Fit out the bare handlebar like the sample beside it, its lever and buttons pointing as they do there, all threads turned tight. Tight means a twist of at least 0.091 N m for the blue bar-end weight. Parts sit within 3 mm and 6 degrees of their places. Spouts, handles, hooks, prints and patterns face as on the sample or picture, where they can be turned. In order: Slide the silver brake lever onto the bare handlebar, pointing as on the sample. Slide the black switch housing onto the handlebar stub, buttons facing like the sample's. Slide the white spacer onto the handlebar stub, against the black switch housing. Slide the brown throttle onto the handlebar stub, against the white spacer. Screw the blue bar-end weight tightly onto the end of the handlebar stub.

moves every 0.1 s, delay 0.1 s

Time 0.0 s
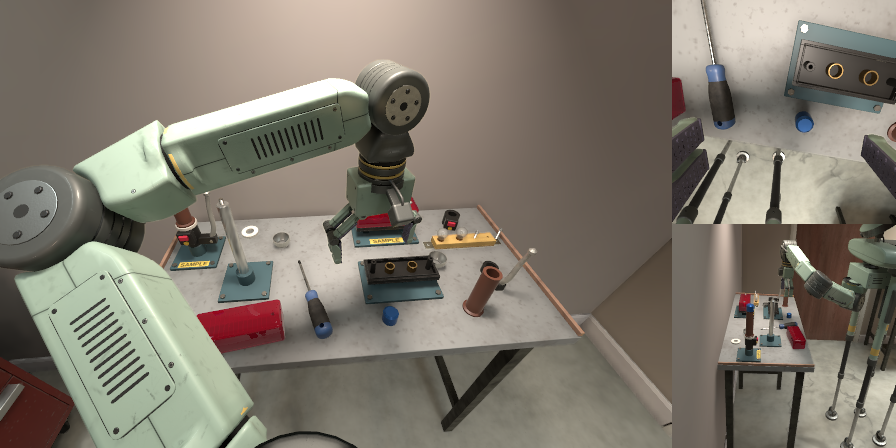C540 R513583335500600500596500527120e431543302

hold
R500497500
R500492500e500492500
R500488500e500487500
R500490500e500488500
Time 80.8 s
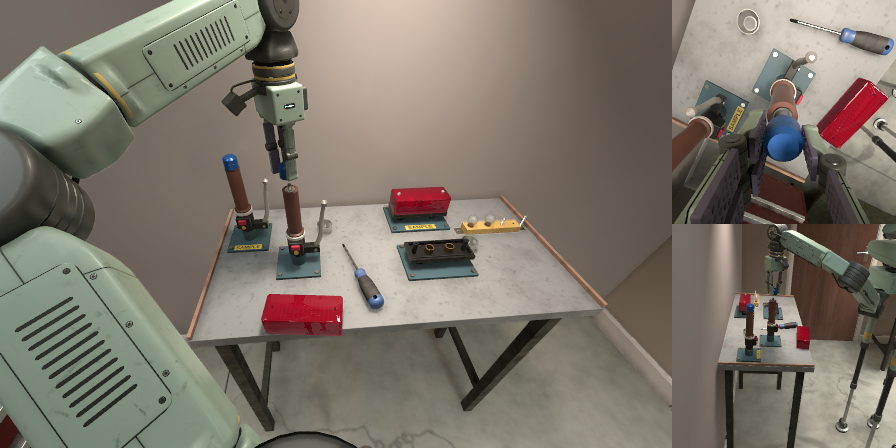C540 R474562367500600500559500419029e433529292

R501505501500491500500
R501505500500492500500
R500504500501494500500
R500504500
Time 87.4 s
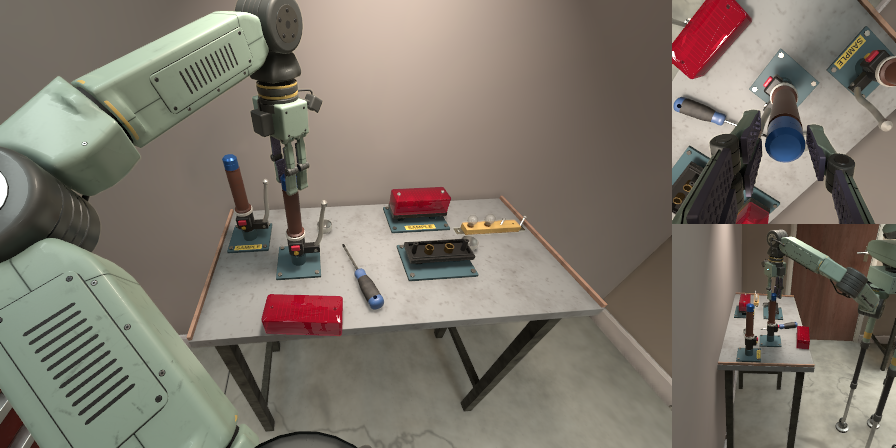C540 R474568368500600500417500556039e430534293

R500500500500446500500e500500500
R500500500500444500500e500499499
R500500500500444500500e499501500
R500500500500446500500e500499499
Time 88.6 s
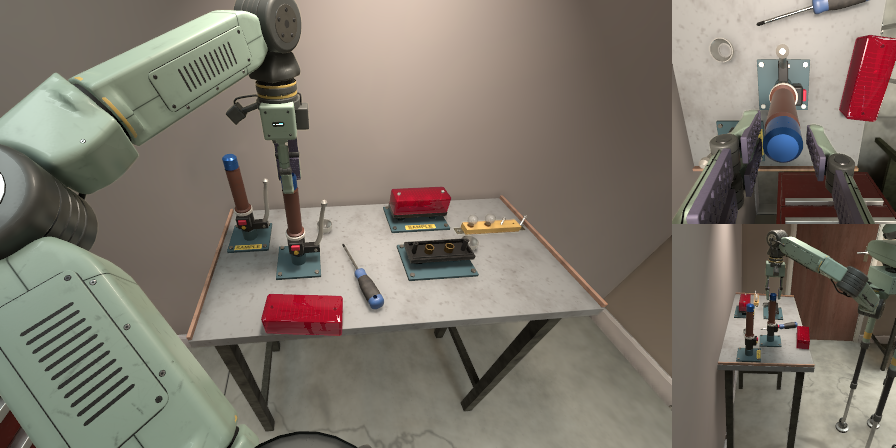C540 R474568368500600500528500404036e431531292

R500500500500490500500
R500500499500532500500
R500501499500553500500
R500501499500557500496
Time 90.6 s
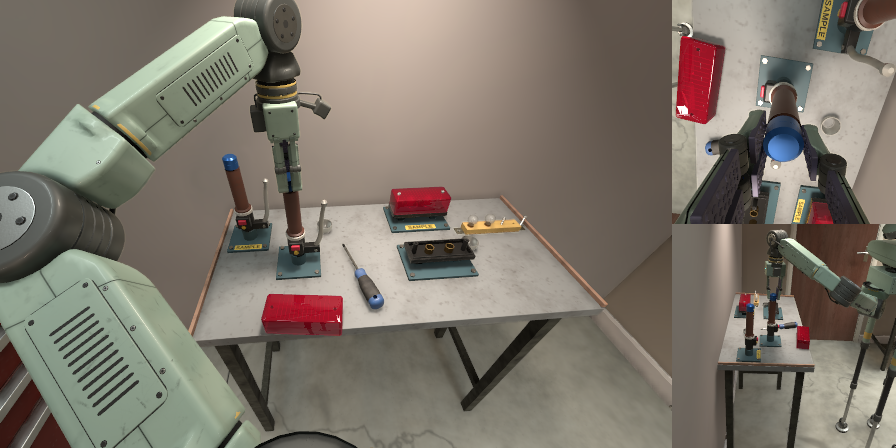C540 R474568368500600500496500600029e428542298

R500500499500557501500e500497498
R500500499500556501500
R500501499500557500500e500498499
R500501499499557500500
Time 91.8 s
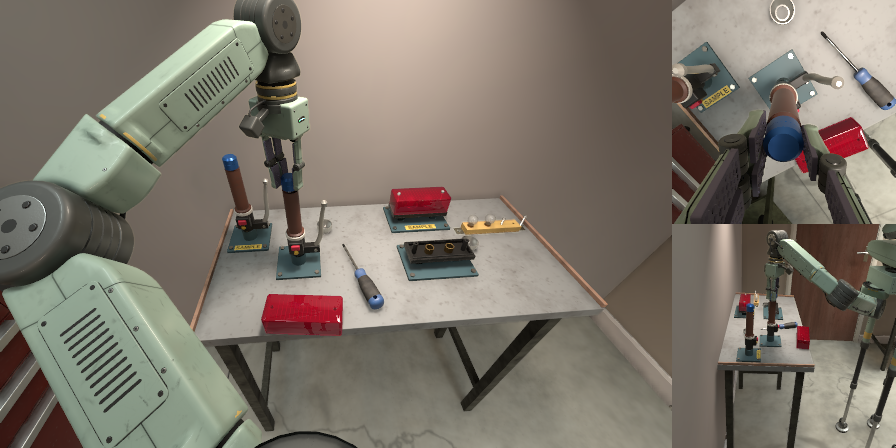C540 R474568368500600500589500454029e428546300

R500500500500500500500
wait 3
R500500499500497500510
R500500499500491501509
R500500499500473501500
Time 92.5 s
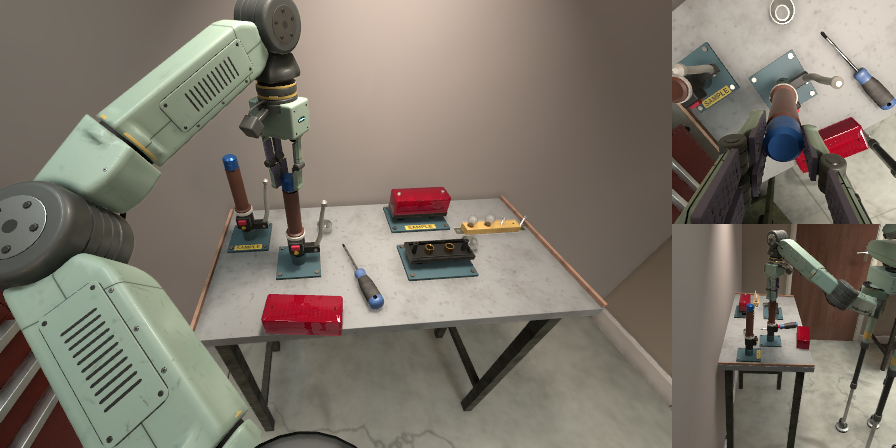C540 R474568368500600500589500455030e428546300

R500500500500454500500
R500500500500445499500
R500500500500444500500
R500500500500445500500
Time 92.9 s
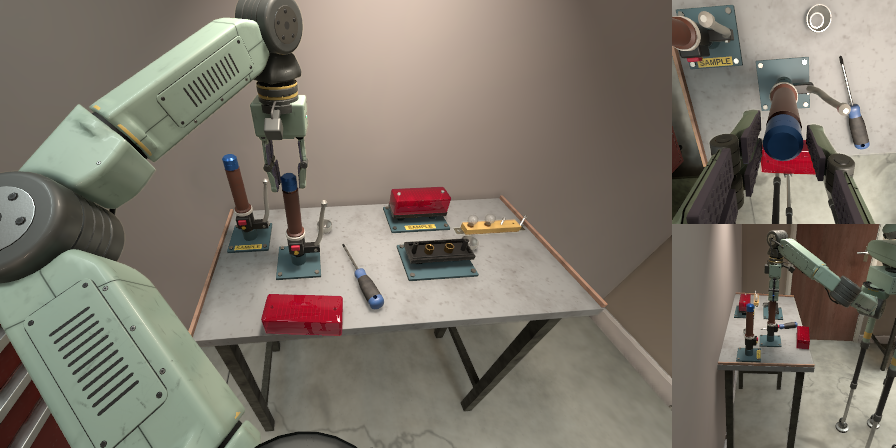C540 R474568368500600500598500521038e429540297

R500500501500444500500e504482490
R500500500500444500500
R500499500500445500500e502490494
R500500500501445500500e500497497
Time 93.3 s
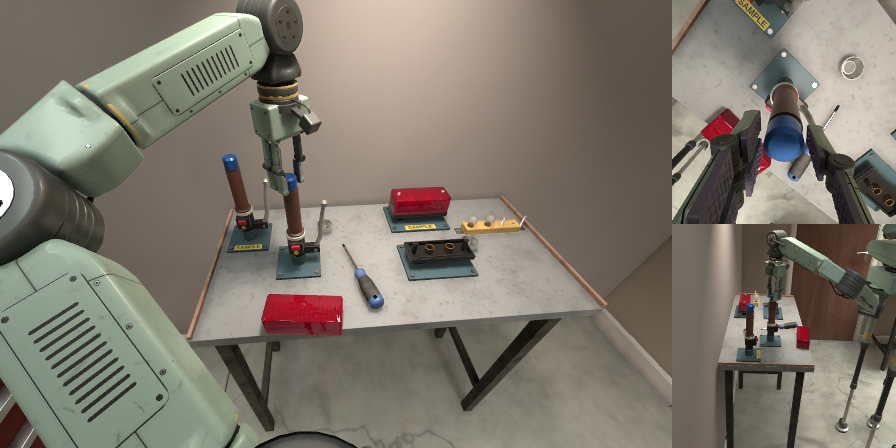C540 R474568368499600500550501587038e430533294

R500501500501445500500e498503500
R500500500500444500500e500500499
R500499500500445499500e500501501
R500500500500444500500e500499499
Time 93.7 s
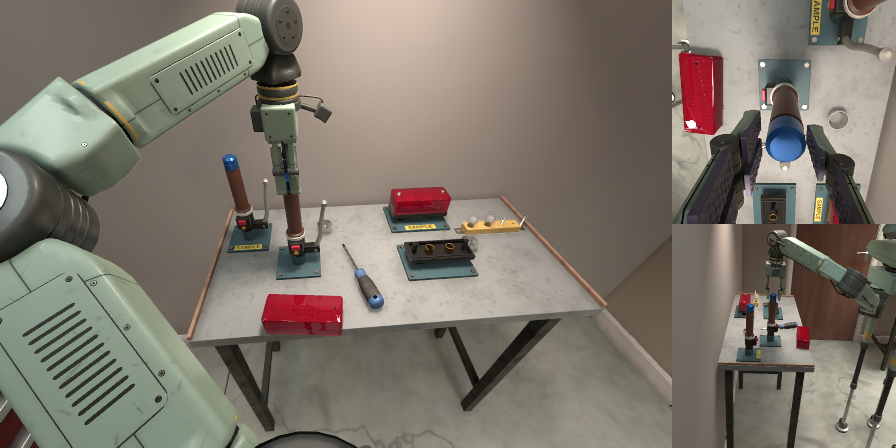C540 R474568368500600500470500595038e430534293

R500501500500444500500e499501500
R500500500500445500500e500498498
R500500500500445500500e500501500
R500499500500445500500e501498499
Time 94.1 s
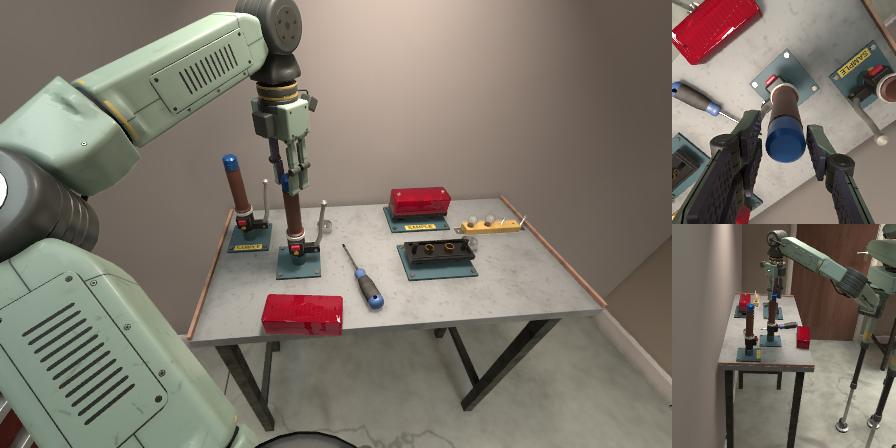C540 R474568368500600500409500542038e430533293

R500500500500445500500e499501500
R500500500500443500500e500500500
R500500500500445500500e499502501
R500500500500445500500e500499500
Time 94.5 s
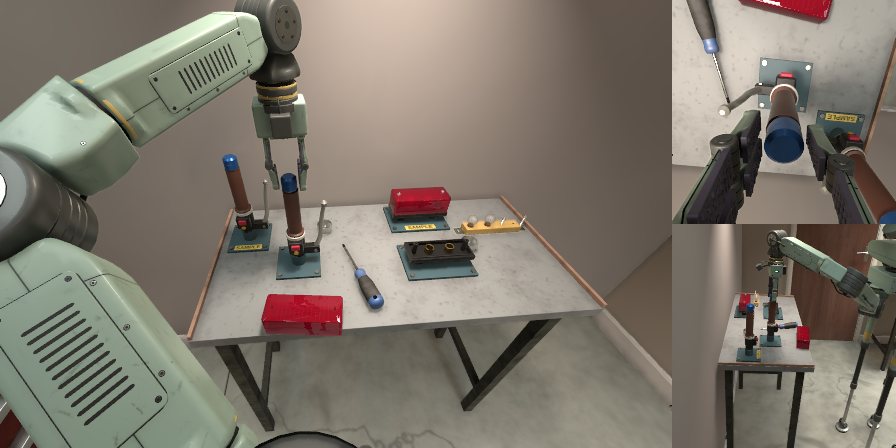C540 R474568368500600500407500462038e430533293

R500500500500444500500e500500500
R500500500500444500500e501498499
R500500500500444500500e500500500
R500500500500445500500e499503502
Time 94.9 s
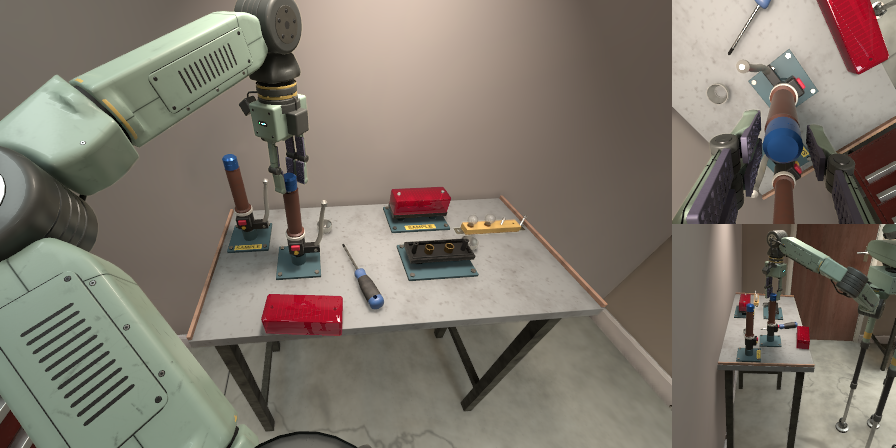C540 R474568368500600500456500410038e430533293

R500500500500444500488e500502501
R500500500500445500500
R500500500500451500500
R500500500500490500500
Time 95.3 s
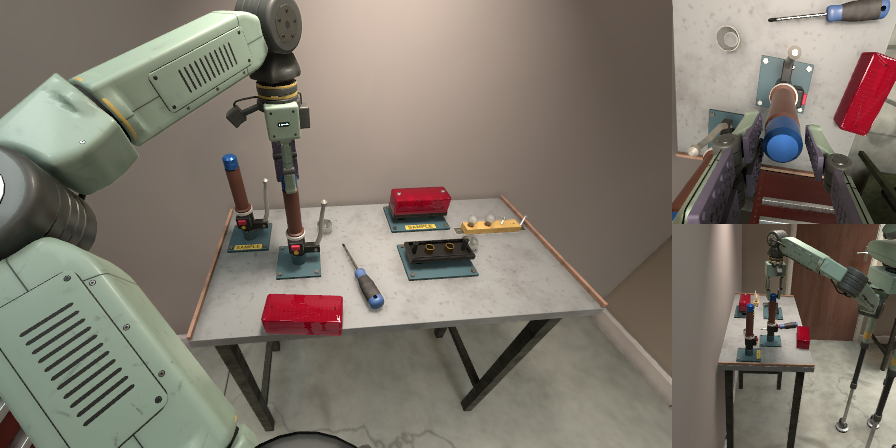C540 R474568368500600500544500410030e431530292

R500500500500532500500
R500500500500552500500e494519511
R500500500500556500496
R500500500500557500500
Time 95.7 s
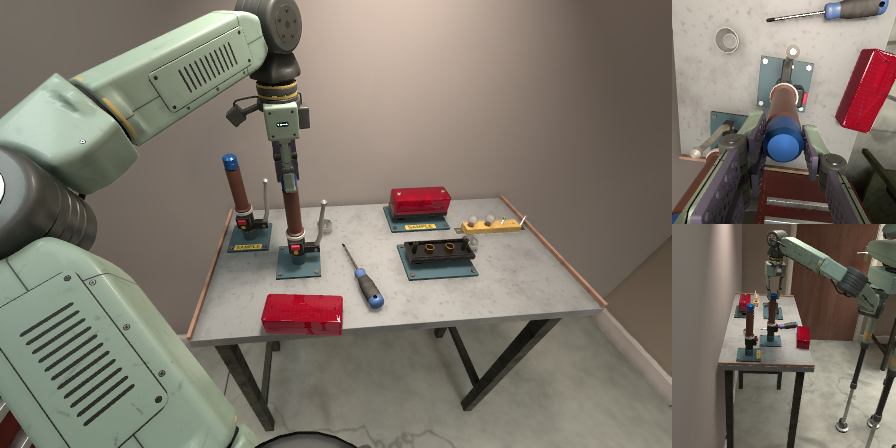C540 R474568368500600500503500400030e429536295

R500500500500557500500
R500500500500556500500
R500500500500556500500e499509505
R501500500500556500500e500503502
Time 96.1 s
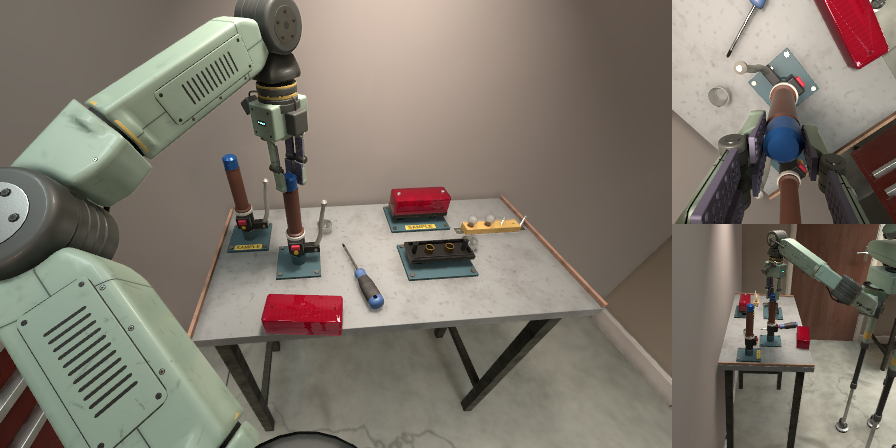C540 R474568368500600500427500431029e428542298

R501500499500557500500e500498500
R501500499500557500500e500499500
R500500499500556500500e500502501
R501500499499557500500e501499500
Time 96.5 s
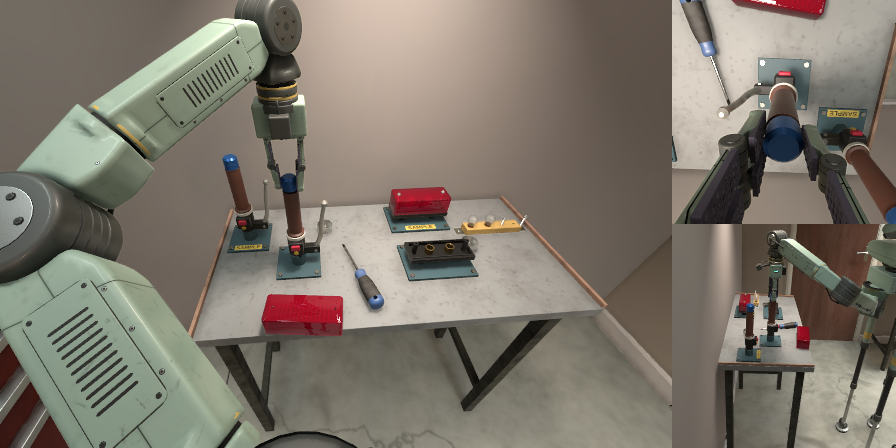C540 R474568368500600501400500509029e428542298

R501500499499555500500
R501500499500556500500e500499500
R501500499500556500500
R501500499500557500500e500499499
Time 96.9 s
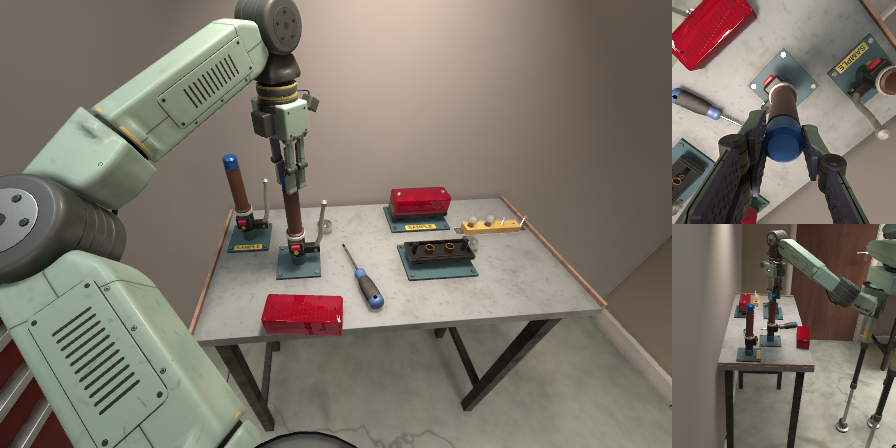C540 R474568368500600500439500579029e428543298

R501500499499557500500e500498498
R500500499500556500500e500496498
R500500499500557500500e500499499
R500500499499555501500e500502501
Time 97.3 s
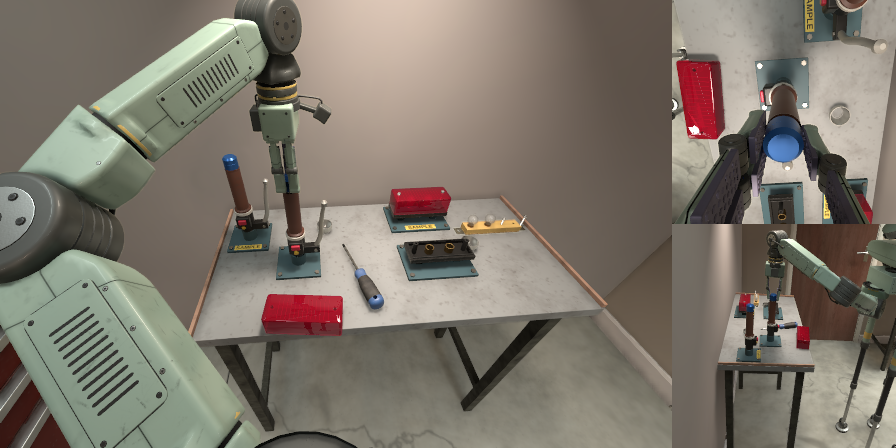C540 R474568368500600501519499598029e428542298

R500500499500556501500e500499500
R500500499500556500500
R500500499499556500500e501498499
R500500499499555501500
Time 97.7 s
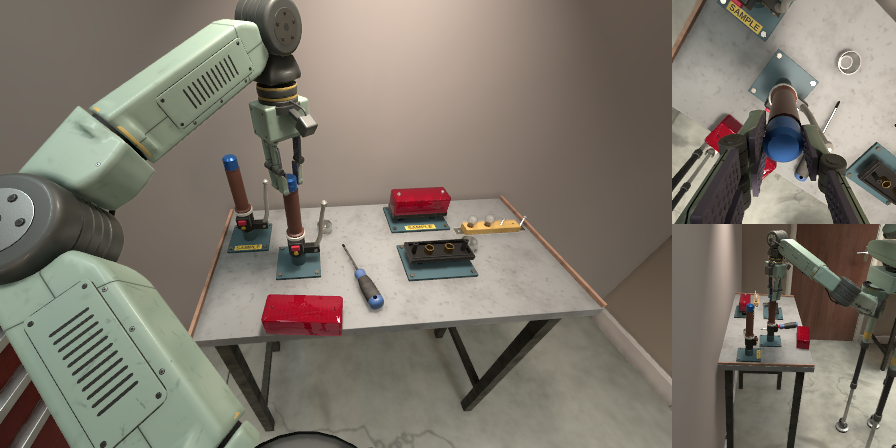C540 R474568368500600501585500552029e428543298

R500500499500557501500
R500500499499556501500e500503502
R500500499499553501500e501496499
R500500499500533501500
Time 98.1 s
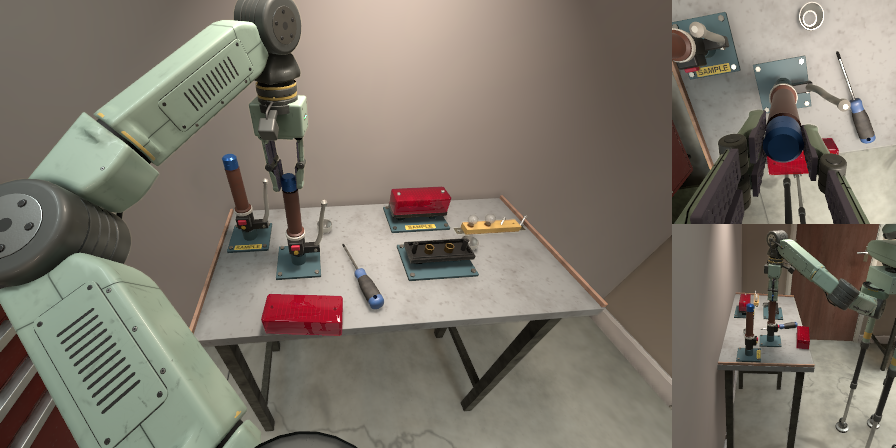C540 R474568368500600500596500472029e428544299

R500500499500512501500
hold
hold
R500500499500497501510
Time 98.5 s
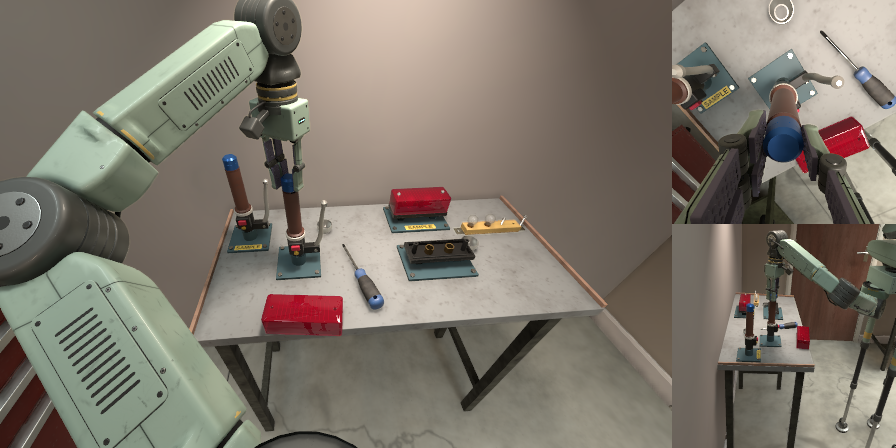C540 R474568368500600500588500453029e428544299

R500500499500491501509
R500500499500473501500
R500500500500454500500
R500500501500445500500
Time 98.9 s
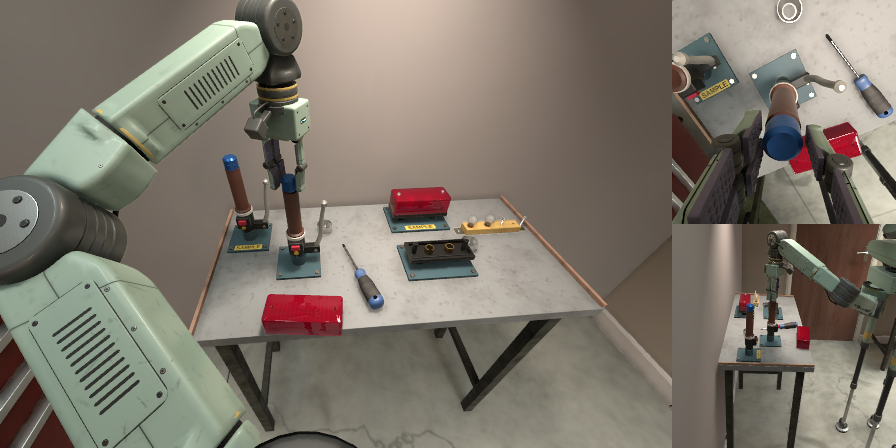C540 R474568368500600500598500480039e428541298

R500500500500445500500e503482490
R500499500500445500500
R500499500501444500500
R499500500501445500500e501494496
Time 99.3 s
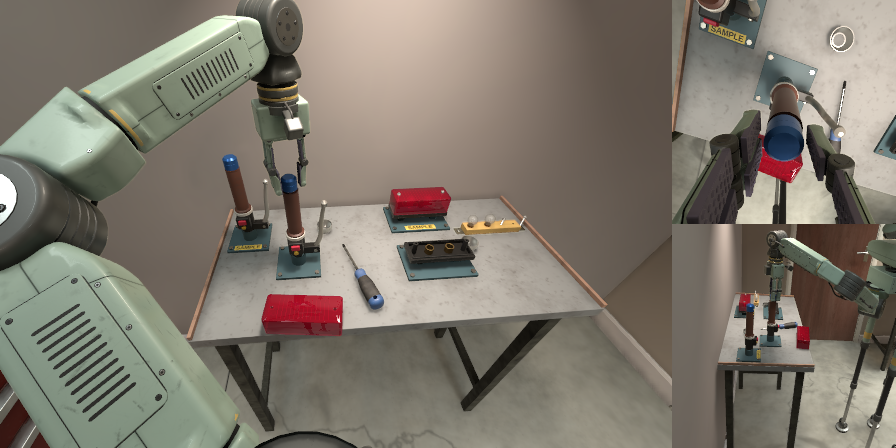C540 R474568368500600500581500558039e430534294

R500500500500444500500
R500500500500444499500e500501501
R500500500500444500500e499502501
R500501500500445500500e499503502
